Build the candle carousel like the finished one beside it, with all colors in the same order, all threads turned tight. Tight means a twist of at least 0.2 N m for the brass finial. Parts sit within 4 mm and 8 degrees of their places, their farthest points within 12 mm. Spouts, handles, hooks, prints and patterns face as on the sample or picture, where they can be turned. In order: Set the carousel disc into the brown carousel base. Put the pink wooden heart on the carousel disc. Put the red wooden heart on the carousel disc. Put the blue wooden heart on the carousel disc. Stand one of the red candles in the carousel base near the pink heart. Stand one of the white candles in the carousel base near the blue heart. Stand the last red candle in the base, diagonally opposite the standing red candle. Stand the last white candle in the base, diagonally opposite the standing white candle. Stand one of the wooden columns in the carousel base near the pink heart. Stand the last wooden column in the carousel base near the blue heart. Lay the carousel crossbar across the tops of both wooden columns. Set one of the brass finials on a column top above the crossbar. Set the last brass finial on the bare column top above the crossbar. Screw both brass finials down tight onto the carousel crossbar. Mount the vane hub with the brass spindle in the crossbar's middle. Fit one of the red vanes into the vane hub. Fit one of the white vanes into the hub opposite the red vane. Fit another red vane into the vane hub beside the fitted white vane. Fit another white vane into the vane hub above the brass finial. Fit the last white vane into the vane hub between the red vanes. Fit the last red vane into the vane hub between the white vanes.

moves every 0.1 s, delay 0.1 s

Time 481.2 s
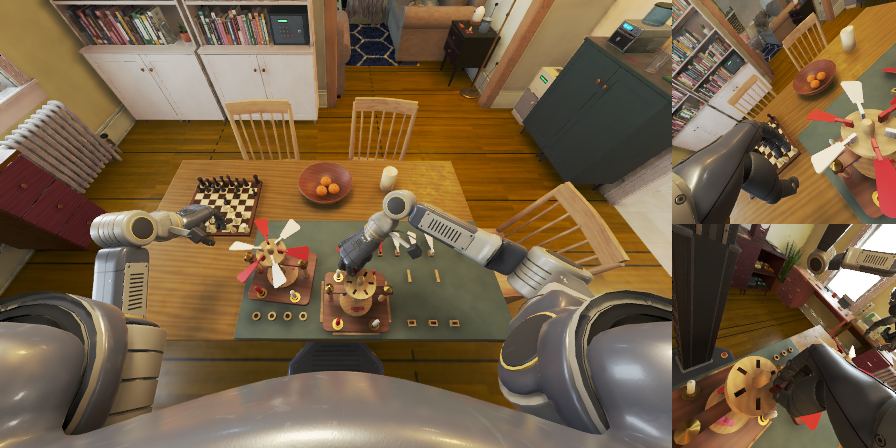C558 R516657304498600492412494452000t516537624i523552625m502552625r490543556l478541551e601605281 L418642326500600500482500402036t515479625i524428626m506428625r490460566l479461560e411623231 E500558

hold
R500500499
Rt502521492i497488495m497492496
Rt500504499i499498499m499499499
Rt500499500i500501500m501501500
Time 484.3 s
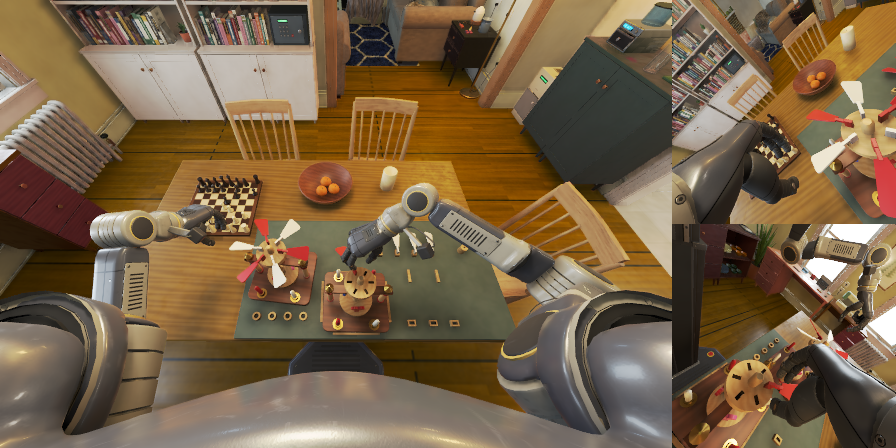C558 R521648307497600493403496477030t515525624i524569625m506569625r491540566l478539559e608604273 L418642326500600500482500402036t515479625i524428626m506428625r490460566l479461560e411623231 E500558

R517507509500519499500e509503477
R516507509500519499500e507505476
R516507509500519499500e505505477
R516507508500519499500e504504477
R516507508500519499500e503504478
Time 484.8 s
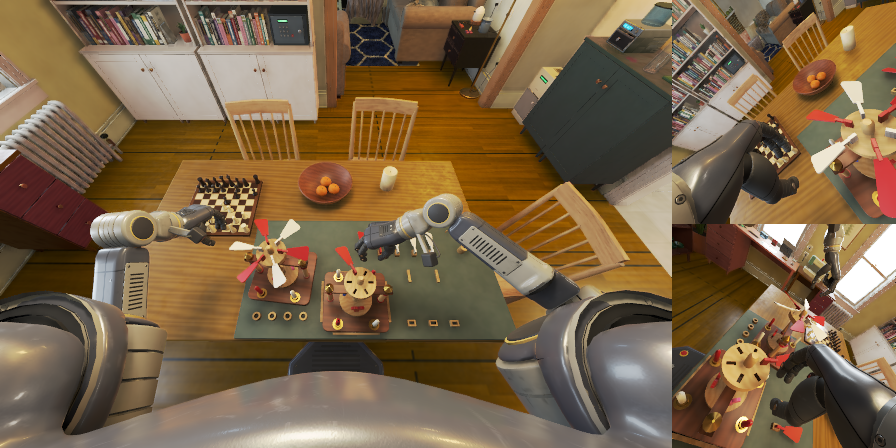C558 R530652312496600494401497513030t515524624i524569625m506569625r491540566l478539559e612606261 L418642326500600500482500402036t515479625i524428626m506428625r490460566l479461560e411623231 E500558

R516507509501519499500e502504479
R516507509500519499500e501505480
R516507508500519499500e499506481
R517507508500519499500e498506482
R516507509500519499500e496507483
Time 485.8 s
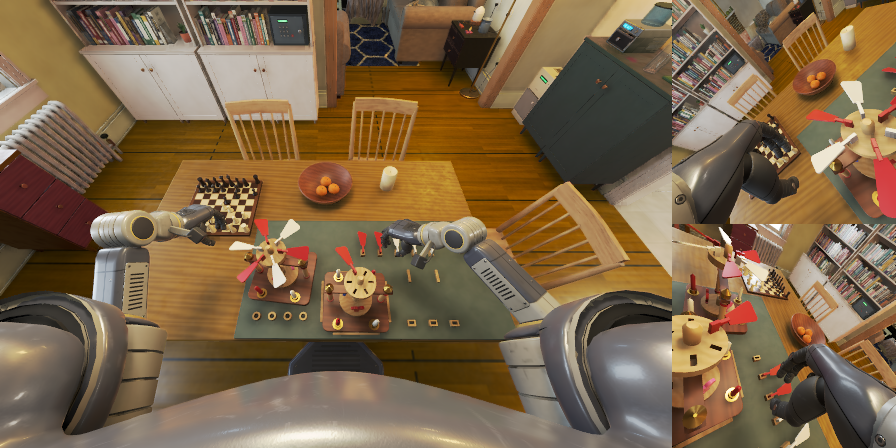C558 R548660323495600497435499576030t515524624i524569625m506569625r491540566l478539559e610613240 L418642326500600500482500402036t515479625i524428626m506428625r490460566l479461560e411623231 E500558

R517508509500519499500
R516508508500519499500
R516507508500519499500
R516507508500519499500
R516507509500519499500
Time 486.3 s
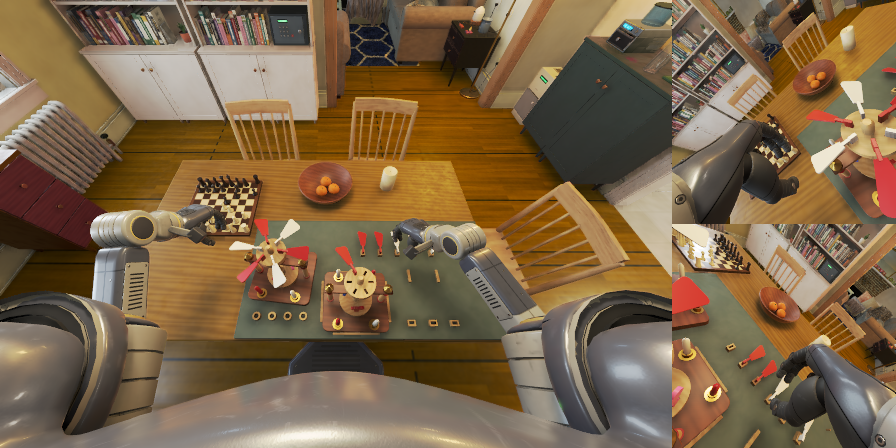C558 R557664328496600498467500594030t515524624i524569625m506569625r491540566l478539559e602619235 L418642326500600500482500402036t515479625i524428626m506428625r490460566l479461560e411623231 E500558

R516507509500519499500
R516507509500519498500
R516507508500519498500
R516507508500519499500
R516507508500519499500
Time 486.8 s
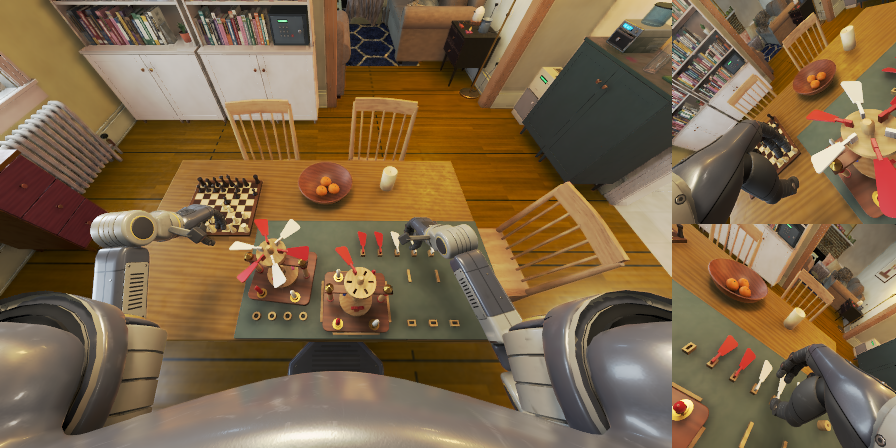C558 R566668334497600499503501600030t515524624i524569625m506569625r491540566l478539559e591626234 L418642326500600500482500402036t515479625i524428626m506428625r490460566l479461560e411623231 E500558

R516508509500519499500
R516508509500519499500
R515508508500519499500
R515509507500519499500
R514511507501519499500
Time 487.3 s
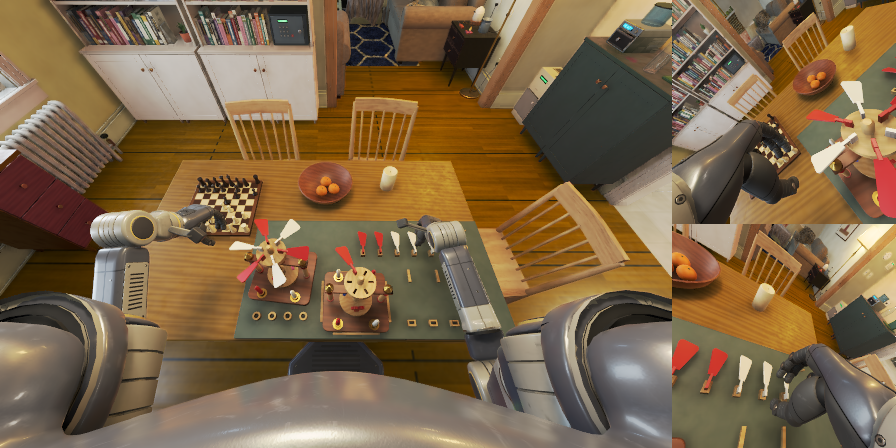C558 R575673339498600499538501592030t515524624i524569625m506569625r491540566l478539559e579632238 L418642326500600500482500402036t515479625i524428626m506428625r490460566l479461560e411623231 E500558

R513513507501519498500
R512514506500519498500
R511515506500519499500
R509517505500520499500
R507518503500520499500
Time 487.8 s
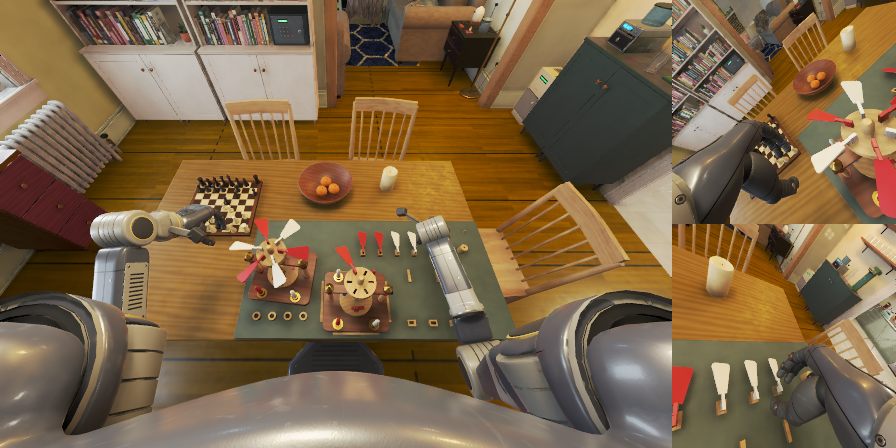C558 R581680343500600500568500573030t515524624i524569625m506569625r491540566l478539559e577632245 L418642326500600500482500402036t515479625i524428626m506428625r490460566l479461560e411623231 E500558

R505518502501519499500
R504518501501519499500
R502519500500519499500
R501519500500519499500
R500519499500519500500
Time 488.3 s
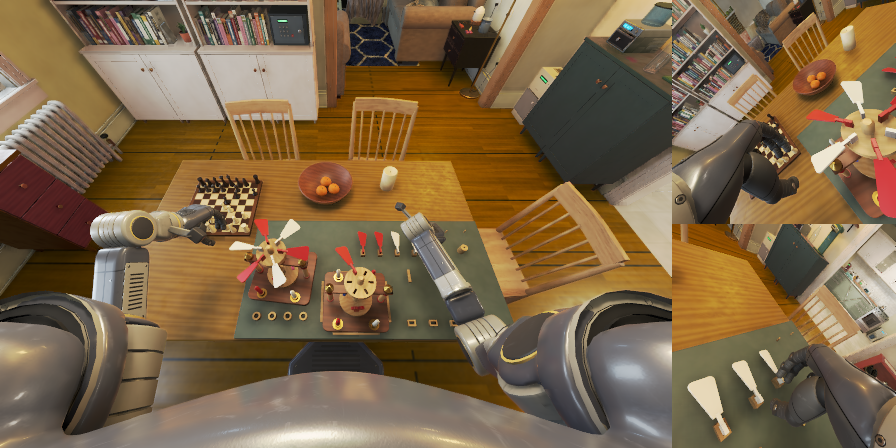C558 R584691344502600500590499543030t515524624i524569625m506569625r491540566l478539559e579630256 L418642326500600500482500402036t515479625i524428626m506428625r490460566l479461560e411623231 E500558

R500518499500520500500e499492527
R500515499500520499500
R500512499500518499500
R500509499500512500500
R500506499500507500500
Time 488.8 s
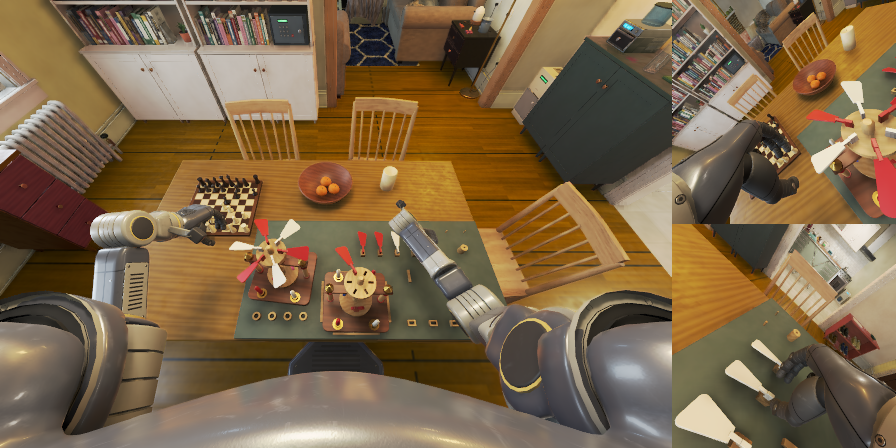C558 R584700344503600499600497509030t515524624i524569625m506569625r491540566l478539559e577627270 L418642326500600500482500402036t515479625i524428626m506428625r490460566l479461560e411623230 E500558

hold
hold
hold
hold
R501503500500500501500t500504500i500495500m500496500
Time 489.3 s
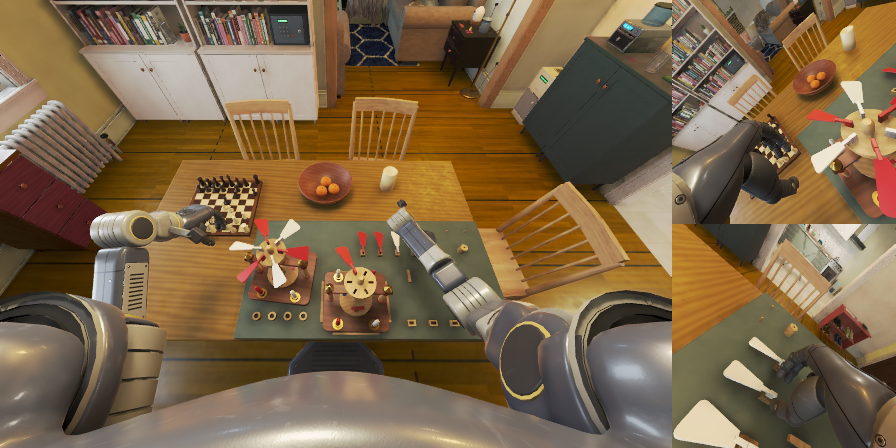C558 R584702344503600498600497502030t515524624i524569625m506569625r491540566l478539559e576626273 L418642326500600500482500402036t515479625i524428626m506428625r490460566l479461560e411623230 E500558

R501508501500501502500t500505500m500495500
R501513500499501502500t500505500i500494500m500495500
R500515500t500504500i500494500m500495500
R500512499500500501500t500504500i500494500m500495500
R500507499t500504500i500494500m500495500
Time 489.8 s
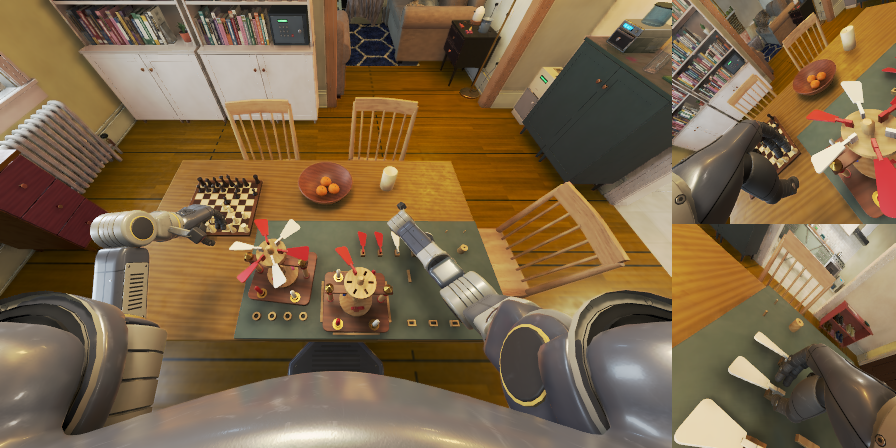C558 R584708345500600497600500501016t515531624i524561626m506562625r491540566l478539559e574625275 L418642326500600500482500402036t515479625i524428626m506428625r490460566l479461560e411623230 E500558

Rt500504500i500494500m500495500
R500500499t500504500i500494500m500495500
Rt500504500i500494500m500495500
Rt500505500m500495500
Rt500503499i499496498m500499499
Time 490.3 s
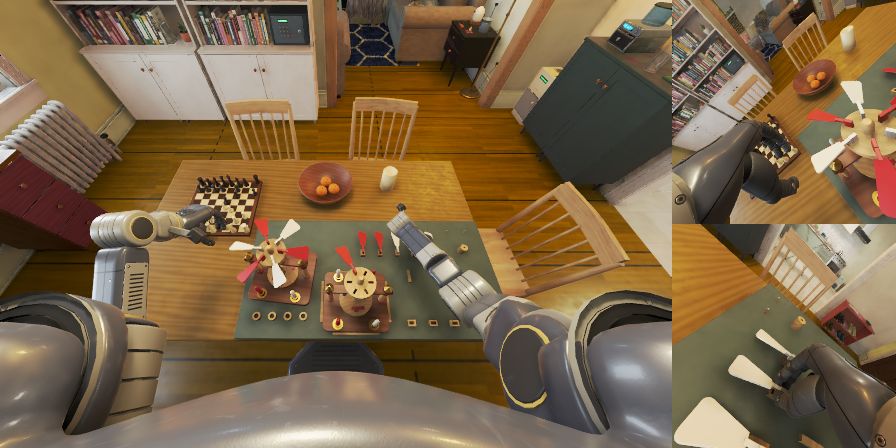C558 R584709345500600498600500501004t515536625i524554627m507555626r491540566l478539559e574625276 L418642326500600500482500402036t515479625i524428626m506428625r490460566l479461560e411623230 E500558

Rt501510496i498493497m499496497r499500498l500500499
Rt502516494i497491496m499494496r500500497l501500497
Rt502517494m499493496r500500497
Ri498490496m500492496r500500497l501501497
Rr500500497
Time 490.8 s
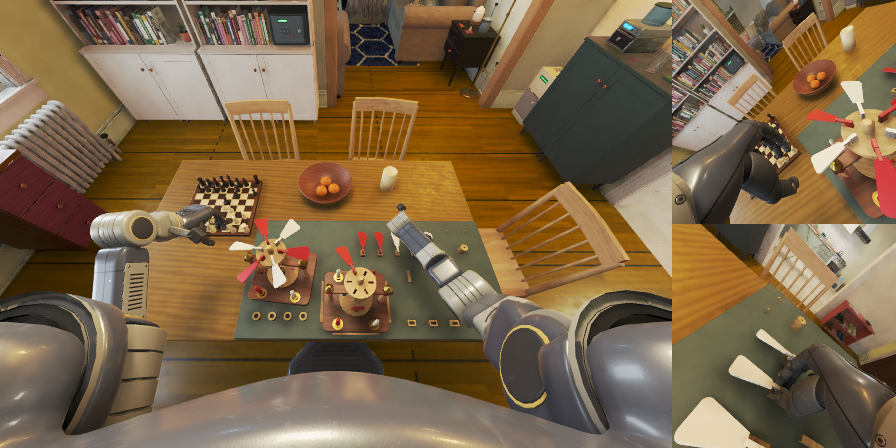C558 R584709345500600498600500501001t515537624i523553626m506554625r490540562l479539556e574625276 L418642325500600500482500402036t515479625i524428626m506428625r490460566l479461560e411623230 E500558

R501497499r500500497l500500498
R500494499i497490496m499493497r500500497l500500498
R500490499
R500488499r500501498l500501498
R500485499
